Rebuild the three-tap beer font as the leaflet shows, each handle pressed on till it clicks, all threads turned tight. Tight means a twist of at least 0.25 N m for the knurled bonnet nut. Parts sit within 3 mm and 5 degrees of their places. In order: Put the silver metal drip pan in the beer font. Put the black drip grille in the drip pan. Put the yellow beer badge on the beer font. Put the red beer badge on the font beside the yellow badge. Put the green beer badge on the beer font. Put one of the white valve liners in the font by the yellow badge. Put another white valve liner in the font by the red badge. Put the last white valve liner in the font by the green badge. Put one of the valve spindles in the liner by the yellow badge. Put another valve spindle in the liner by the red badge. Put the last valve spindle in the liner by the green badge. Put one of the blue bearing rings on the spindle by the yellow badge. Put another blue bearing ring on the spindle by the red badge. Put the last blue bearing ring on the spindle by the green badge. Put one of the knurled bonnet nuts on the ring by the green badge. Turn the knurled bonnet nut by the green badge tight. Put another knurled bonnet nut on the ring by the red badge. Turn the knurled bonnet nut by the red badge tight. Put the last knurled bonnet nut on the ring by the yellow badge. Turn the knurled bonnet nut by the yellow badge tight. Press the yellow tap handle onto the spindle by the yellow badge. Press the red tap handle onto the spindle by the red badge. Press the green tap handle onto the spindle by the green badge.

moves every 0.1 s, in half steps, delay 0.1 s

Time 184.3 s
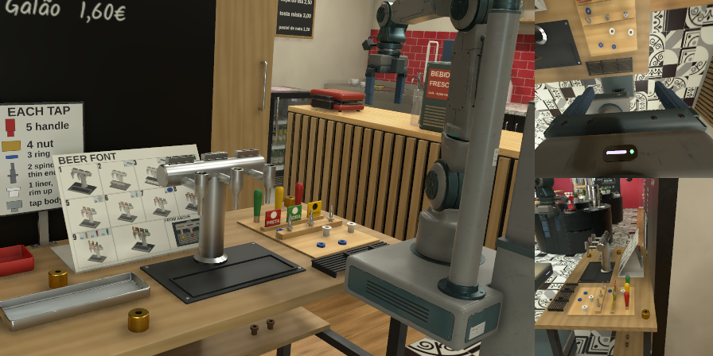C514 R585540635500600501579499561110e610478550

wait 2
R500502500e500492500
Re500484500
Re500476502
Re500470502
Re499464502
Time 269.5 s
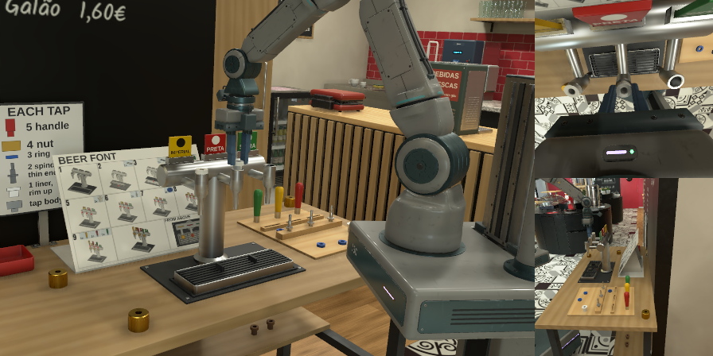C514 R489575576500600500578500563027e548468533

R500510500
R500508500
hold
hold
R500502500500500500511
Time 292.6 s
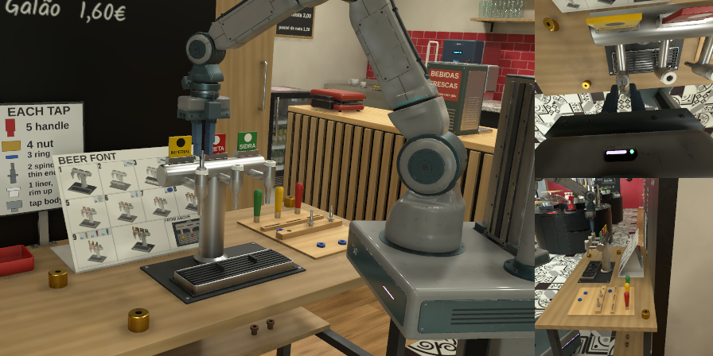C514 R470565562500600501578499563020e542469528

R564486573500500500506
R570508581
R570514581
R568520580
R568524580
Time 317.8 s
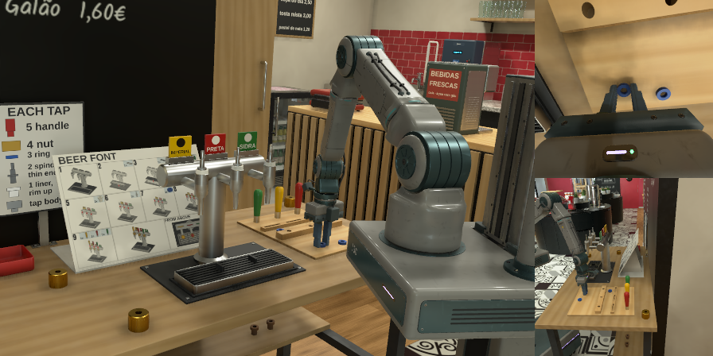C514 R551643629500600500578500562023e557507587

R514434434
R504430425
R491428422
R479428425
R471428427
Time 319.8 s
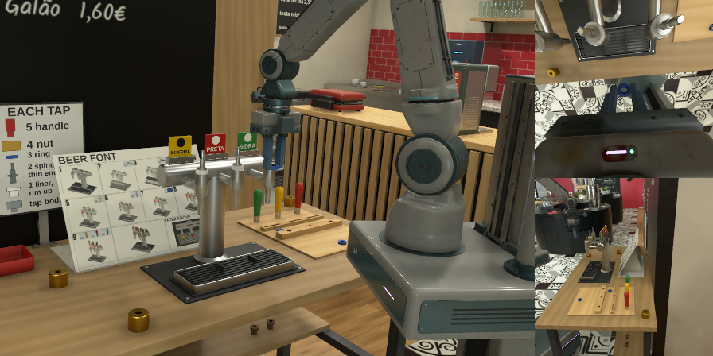C514 R507572563500600500579500562023e563460520

R412454462
R408462472
R405470483
R407486501
R416504517e437528530
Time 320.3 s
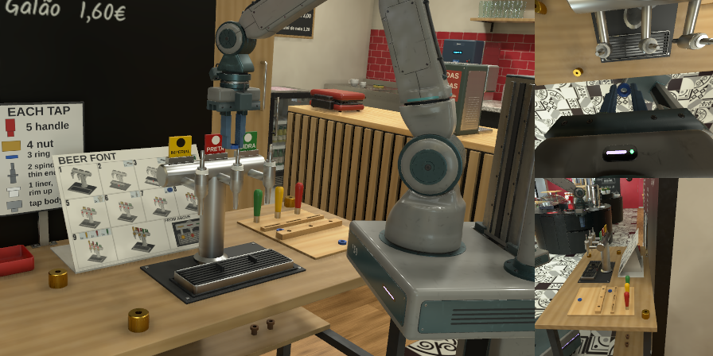C514 R484560554501600500578499562023e554462520

R440514523499500502500
R465516523
R485510514
hold
hold
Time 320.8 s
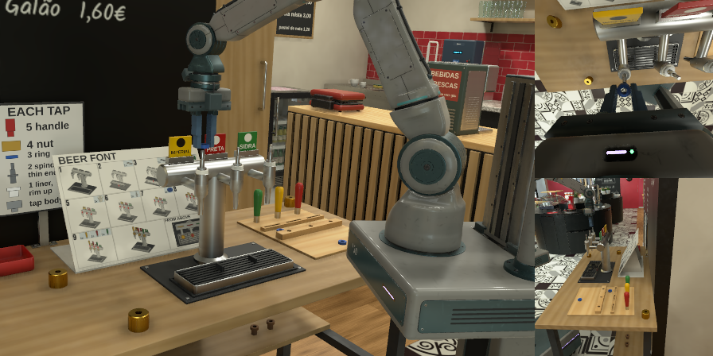C514 R469562559500600500578500562023e542468526

hold
hold
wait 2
R498498507
R497496511
R496498509500502500500
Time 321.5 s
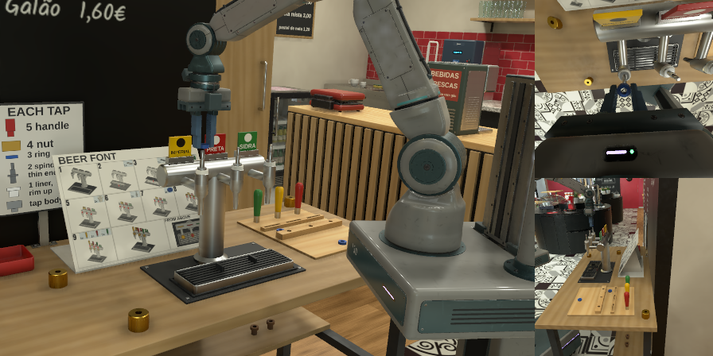C514 R469562560500600500578500562023e542468526

hold
hold
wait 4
R500502500
R500506500
R502510500
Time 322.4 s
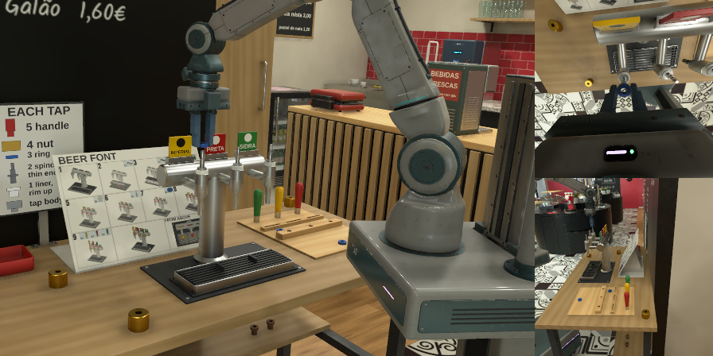C514 R469562561500600500579500562023e542468527

R502512500
R500512500
R500512500502498500500
R500510500
R500510500500500500500
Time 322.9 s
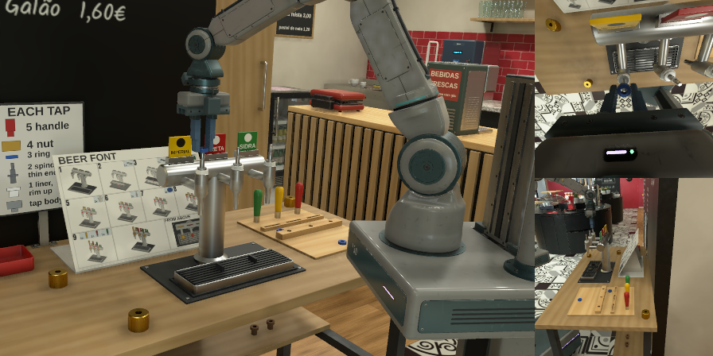C514 R469565561500600500578500562023e541469527

R500512502
R500512502
R500510500
R500510498
R500512500
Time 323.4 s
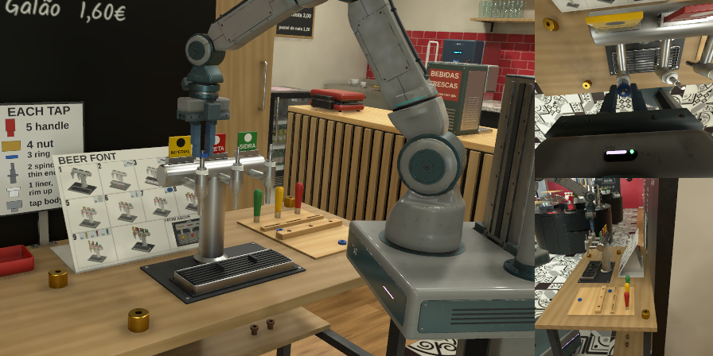C514 R469568561500600500578500562023e540470527

R500512500
R500512500
R500512500
R500512500
R500510500
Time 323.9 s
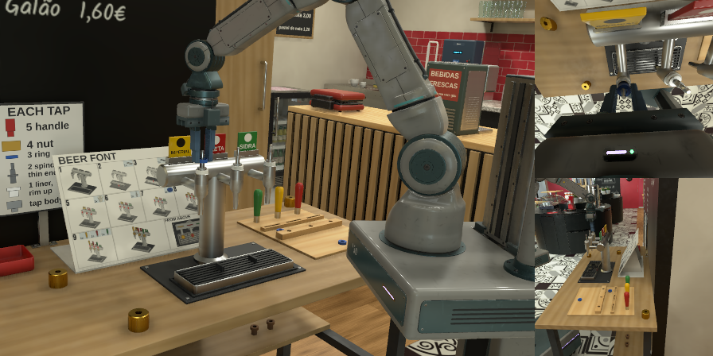C514 R469571561500600500578499562023e538470528

R500510500
R500510500
R500508500
hold
hold
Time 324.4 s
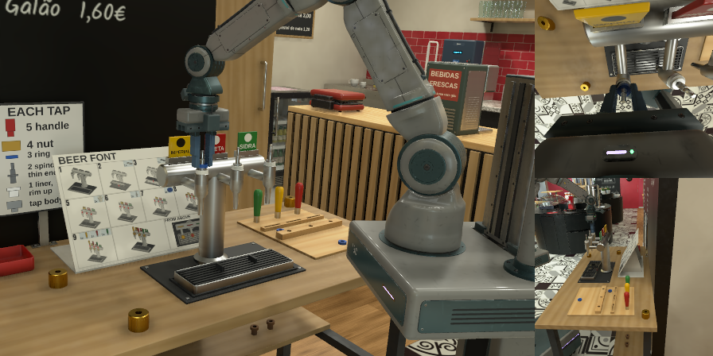C514 R469574561500600500578499562023e537471528

R500500500500500500510
hold
hold
hold
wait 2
R500474500
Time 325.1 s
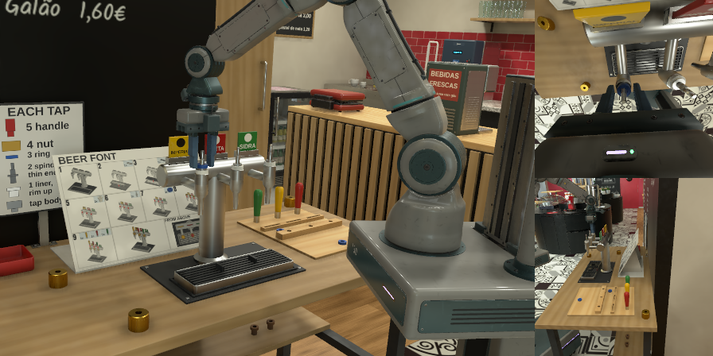C514 R469574561500600500578500562033e537471528

R502446501
R508418506
R516408515
R534416537
R552436557500500500506
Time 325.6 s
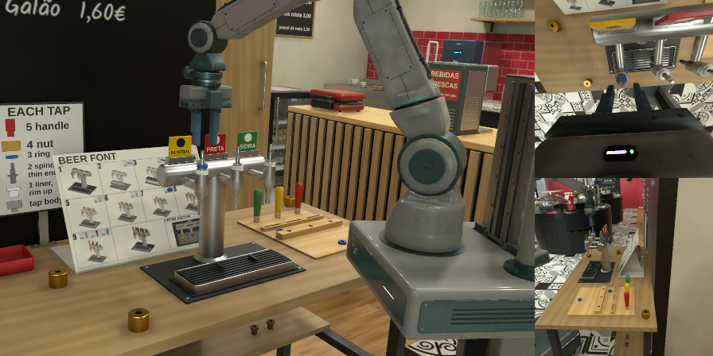C514 R470559562500600500578500562033e543467526

R564462573
R569484578
R570502581
R569512584
R566524582
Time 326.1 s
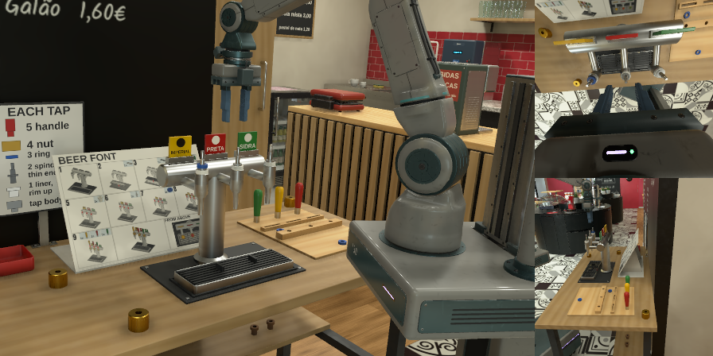C514 R487550581500600500578500562039e553464528

R564534581
R559540580
R557544580
R553552579
R551558578
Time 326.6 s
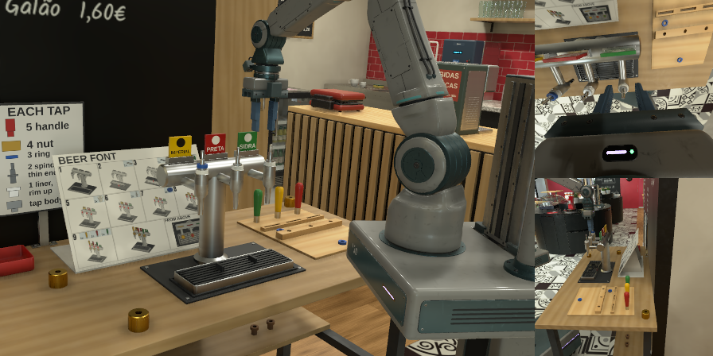C514 R505559602500600500578500562039e553467538

R546562575
R543566574
R539572573500500502500
R532576570
R527580567e495548569
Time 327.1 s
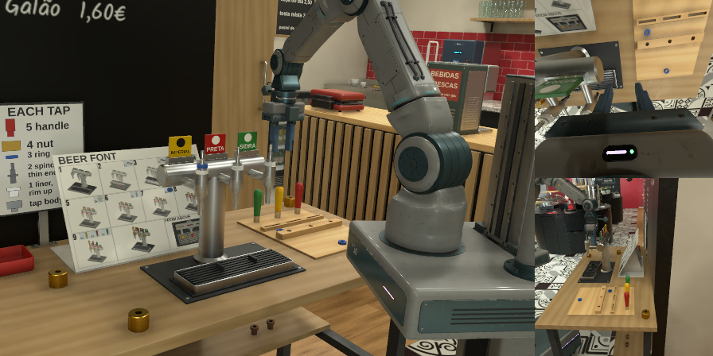C514 R517576622500600500578500562039e550475553

R522582564
R519586561
R513590559
R508592556
R502594551
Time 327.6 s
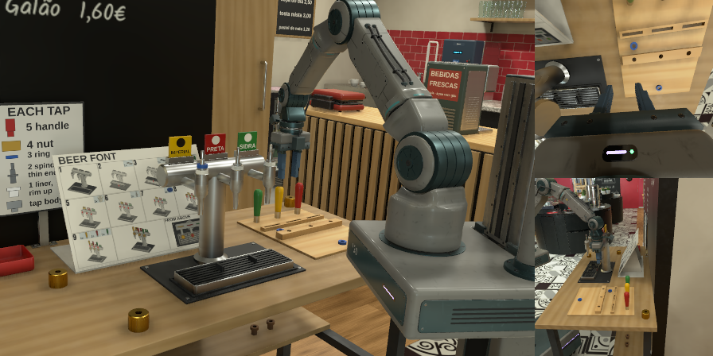C514 R523599639500600500578500562039e548491572

R496596549
R490598544
R487594538
R485584533
R487564522
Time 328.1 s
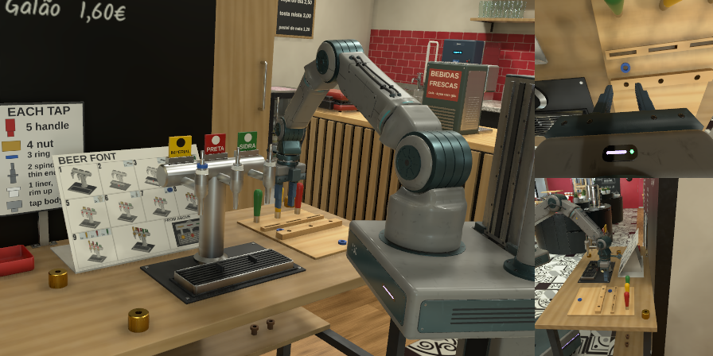C514 R522625652500600499578500563039e545513586

R489544515
R494520508
hold
hold
hold
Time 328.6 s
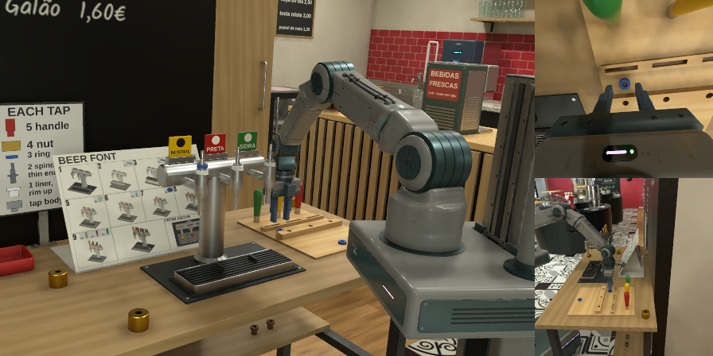C514 R520635656500600500578500562039e543524590

hold
R503520497
R507538494
R507544496
R504534499
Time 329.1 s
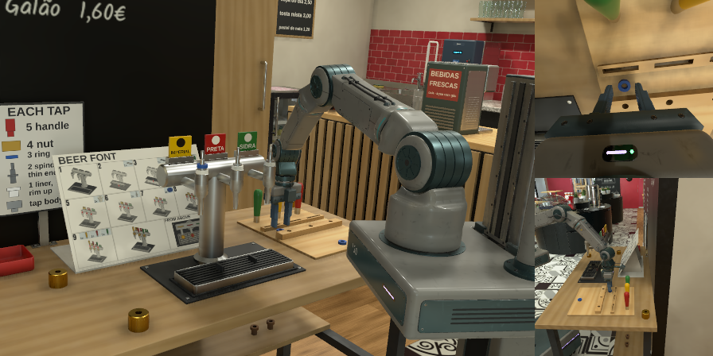C514 R521640655500600500578500563039e543526590

R501520498
hold
hold
R500498500500500500460
hold
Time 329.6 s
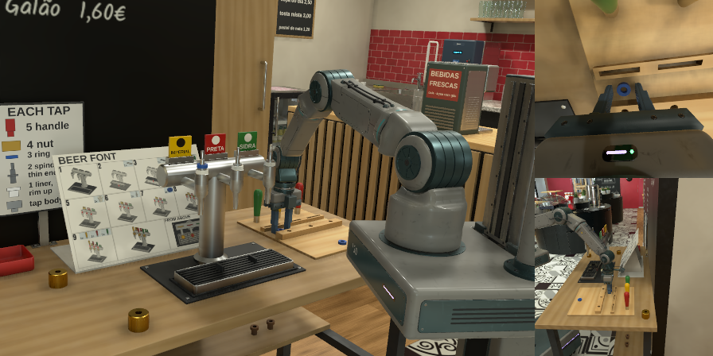C514 R521644655500600500578500563037e543529591

hold
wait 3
R501474498
R503444495
R505416488
R507404480
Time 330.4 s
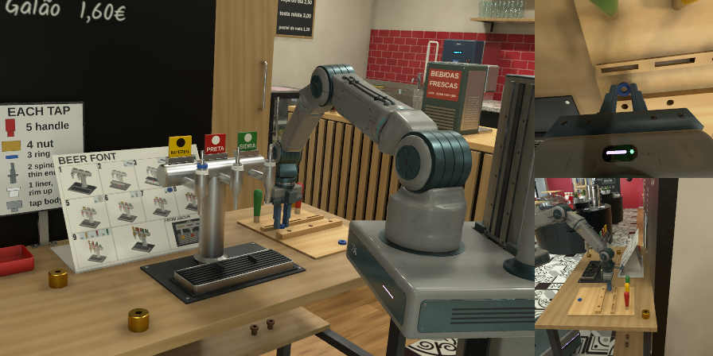C514 R522638655500600500578500562023e543524590

R506396474
R502394468
R498394466
R495398462
R491400457
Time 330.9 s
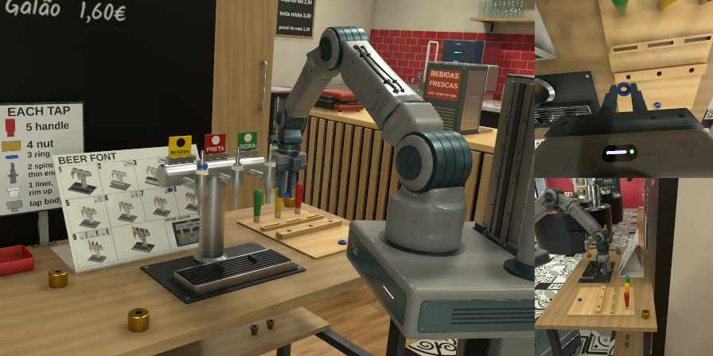C514 R523611648500600501578500562023e546501579

R488402453
R487404450
R484406444
R479410441
R474414438
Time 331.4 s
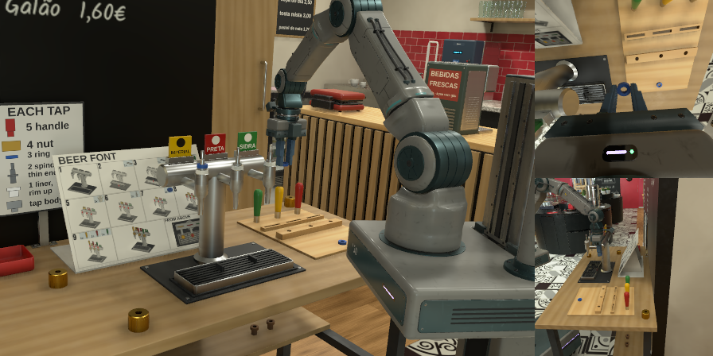C514 R519585635500600500578500562023e549483564

R471418433
R470422429
R467426426
R464432424
R459438420
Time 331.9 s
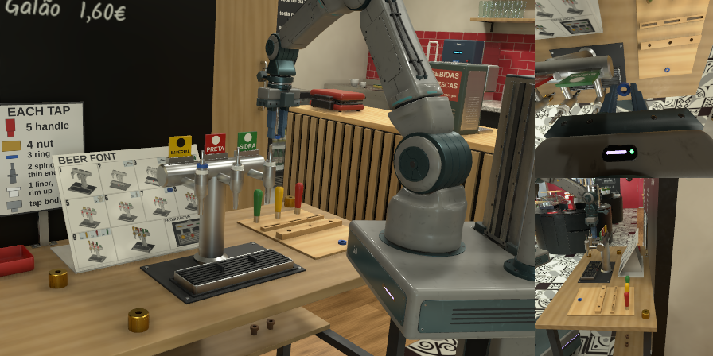C514 R511563616500600500578500562023e552470546

R456446416
R453456413
R452466409
R450486407
R450506409498498499500
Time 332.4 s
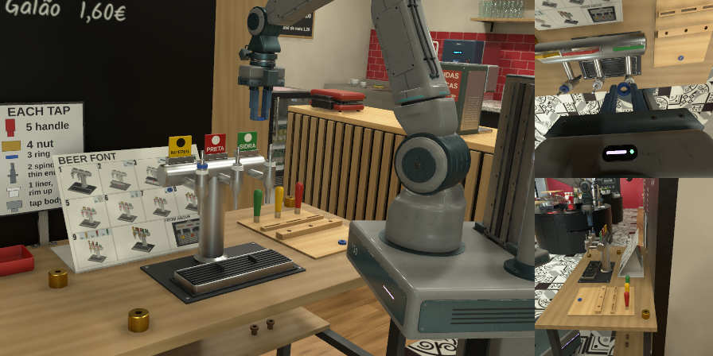C514 R499549594500600500578500562023e555464532

R457536426
R468558448
R482560469
R492544485
R499524496
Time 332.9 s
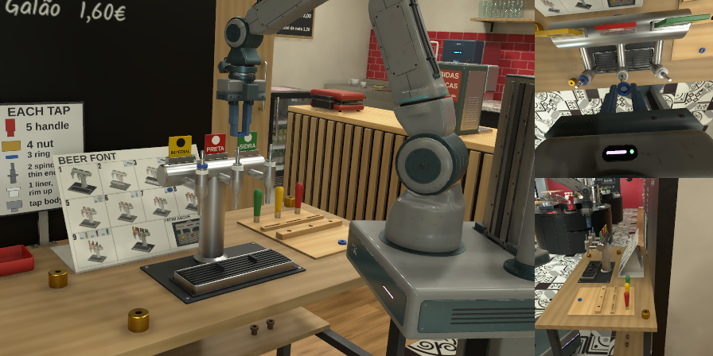C514 R489559577500600499578500563023e552464528

hold
hold
hold
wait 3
R500502500
R500506500
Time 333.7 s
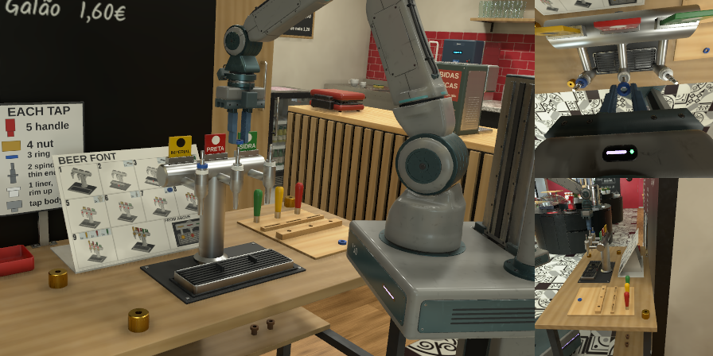C514 R488562576500600499578500563023e551465528

R500510500
R500512500
R502512500
R502512500502502501500
R502512500
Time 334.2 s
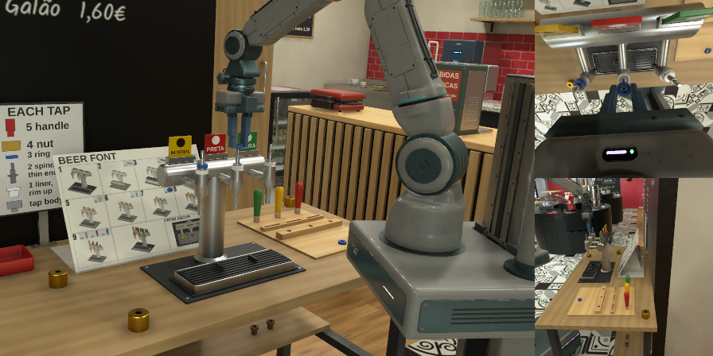C514 R489565576500600499578500563023e550465529

R500510498500500500500
R500512498
R500512500
R500512500
R500512500
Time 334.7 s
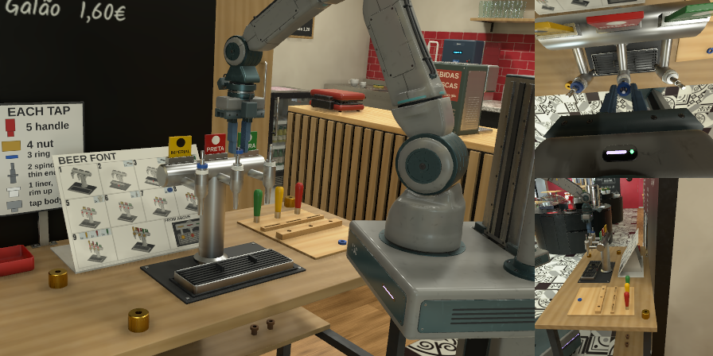C514 R489568576500600500578500562023e549466529

R500512500
R500510500e502502508
R500510500
R500510502
R500512500
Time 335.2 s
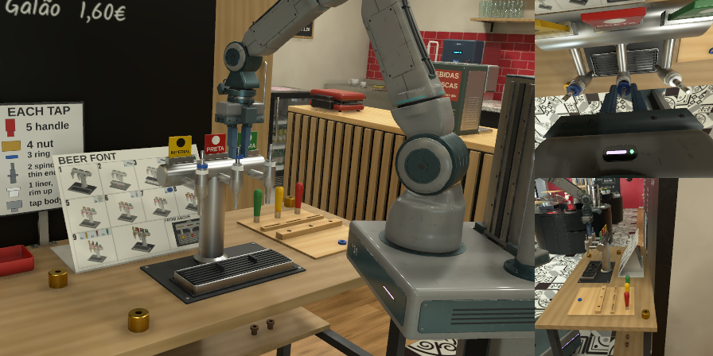C514 R489571576500600500578500562023e549466531

R500512500
R500512500
R500512500
R500510500
hold
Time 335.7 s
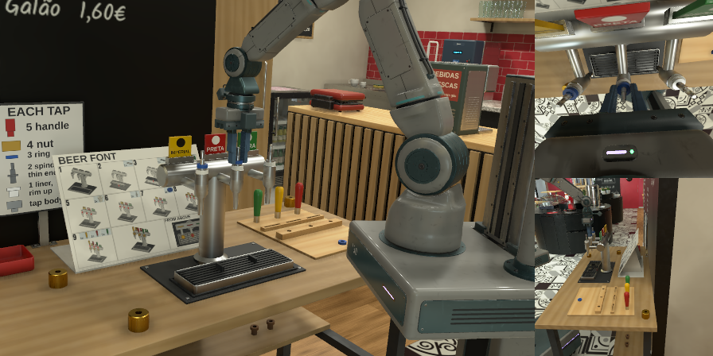C514 R489574576500600500578500562023e547467532

hold
R500504500500500500510
hold
hold
hold
hold
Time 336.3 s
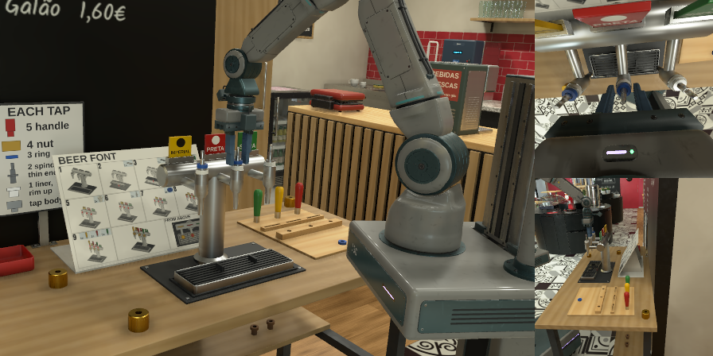C514 R489575576500600500578500562033e547467532

hold
R500472500
R504444499
R519422495
R537418493
R565444506
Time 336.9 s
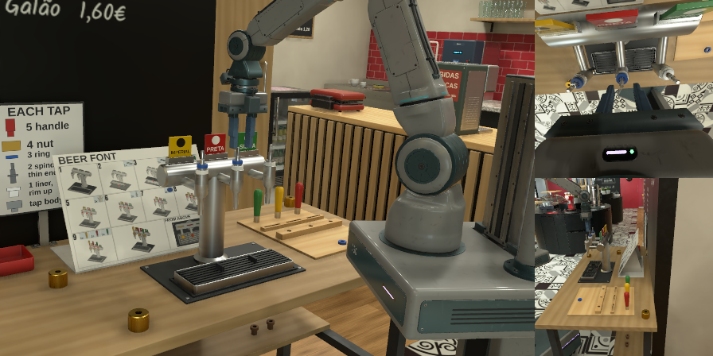C514 R491562576499600500578500562033e552464529

R587480526500500500506
R593514541
R590534547500500498500
R584546549
R579554552
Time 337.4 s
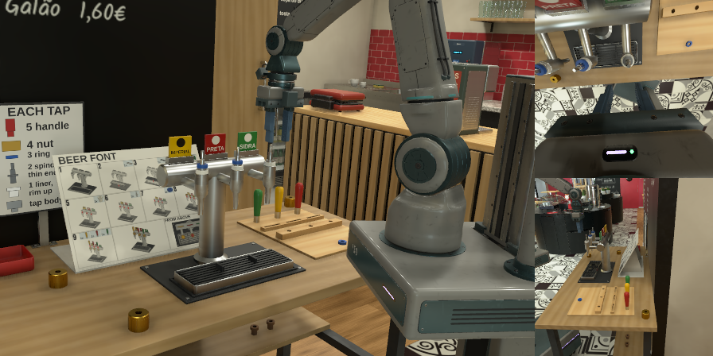C514 R514562584500600500578500562039e564460525

R575558553
R573560554
R569564555
R568566555
R566568556
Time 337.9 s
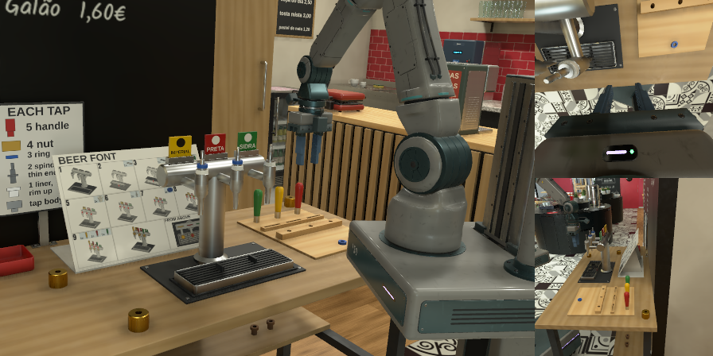C514 R534578598500600500578500563039e562463535

R563568554
R561570555
R559572555
R557574556e512542580
R555574556e516546580
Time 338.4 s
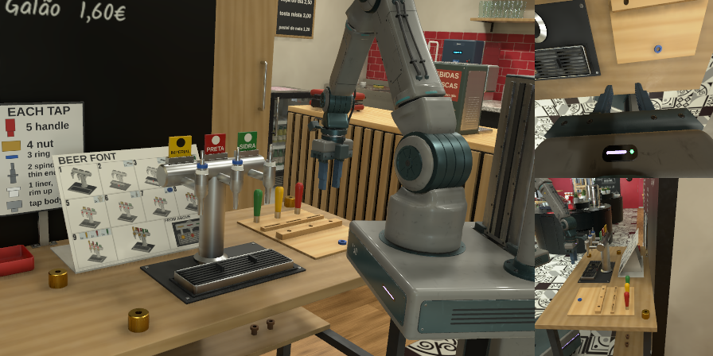C514 R551598612500600499578500563039e560472553

R553576557
R547578556
R543580557
R539582556
R528580555
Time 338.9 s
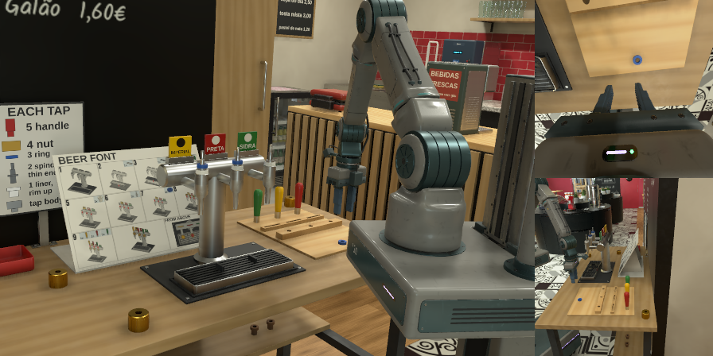C514 R565619627501600499578500563039e565487575

R517574549
R503558538
R496540526
R495520512
R499506502
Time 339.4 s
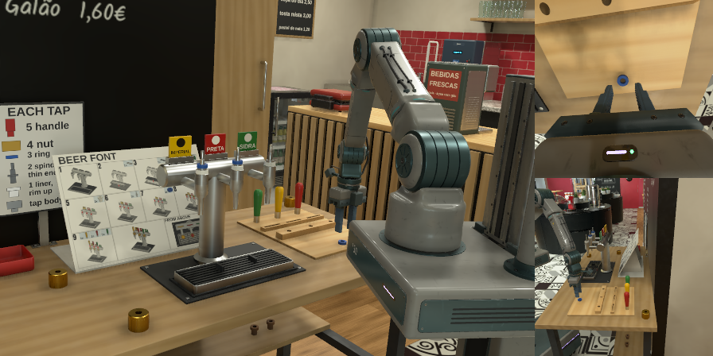C514 R567635638501600499578500563039e566503588

hold
hold
hold
R500520498500502502500
R499538496
R500542498
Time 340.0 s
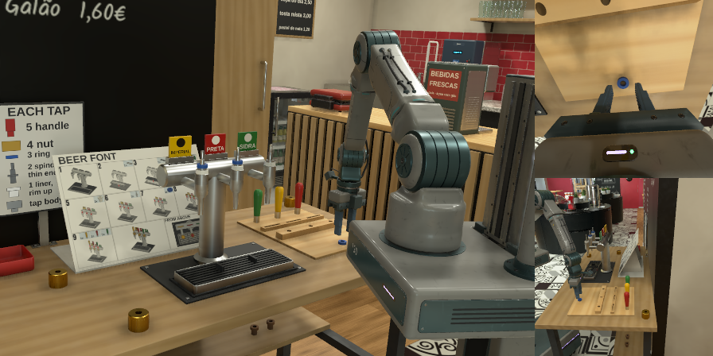C514 R567638637500600500578500562039e567505589

R498534499502500500500
R500520498
hold
hold
R500500500500500500461
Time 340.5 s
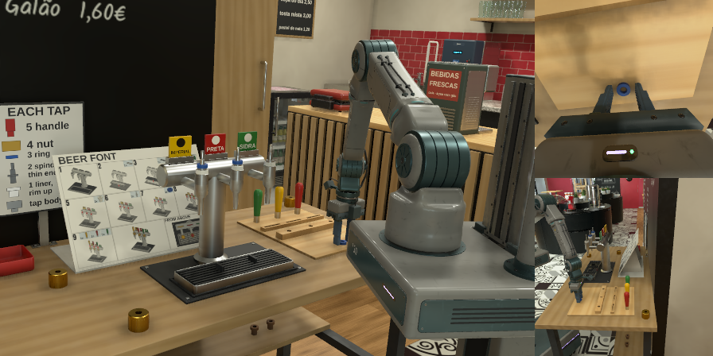C514 R567644637500600501578499562039e567510591

hold
hold
hold
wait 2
R497476495
R492450492
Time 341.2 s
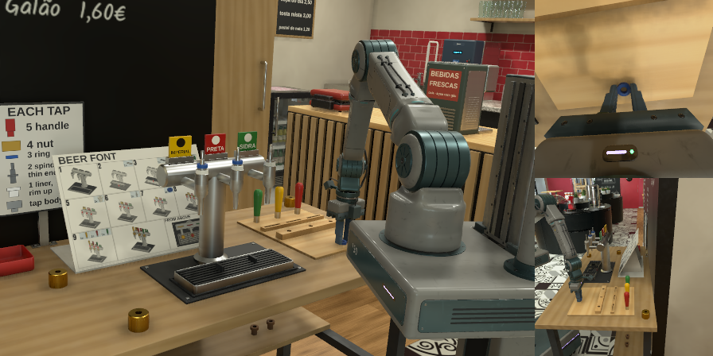C514 R567643637500600501578500562023e567510591

R480426485
R469414477
R464406472
R461406469
R459410467
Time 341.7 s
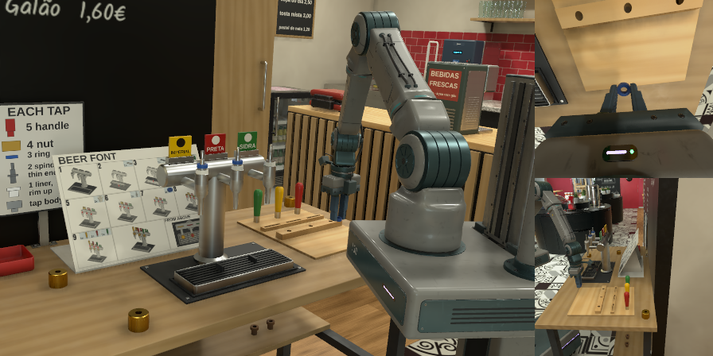C514 R560622632500600501578499562023e563494581

R458412465
R456412464
R454412464
R453414462
R451416461
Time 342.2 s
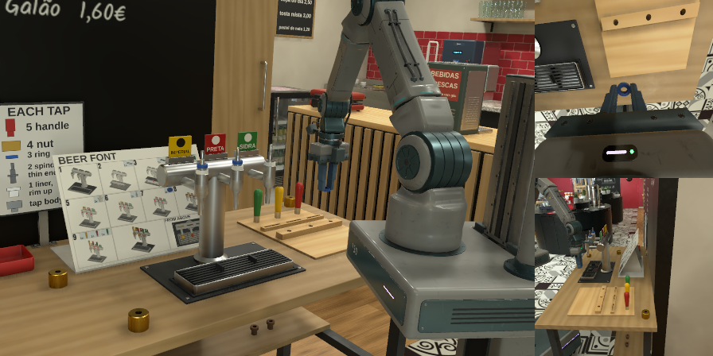C514 R548598622500600501579499562023e559478563

R448420457
R446422458
R446422456
R443424454
R441428453
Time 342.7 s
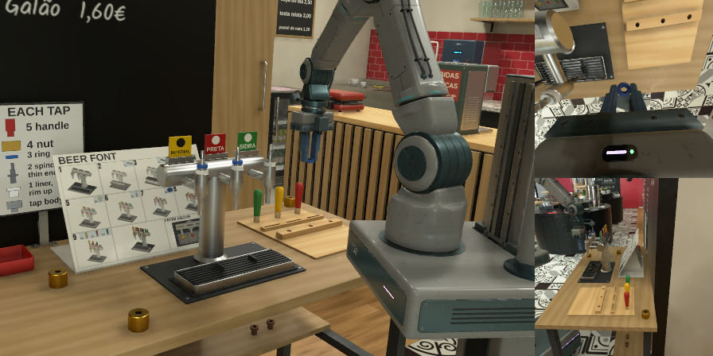C514 R533576611500600501579500562023e559468545

R438432452
R435436448500498498500
R433442447
R433462447
R440486451498500500500
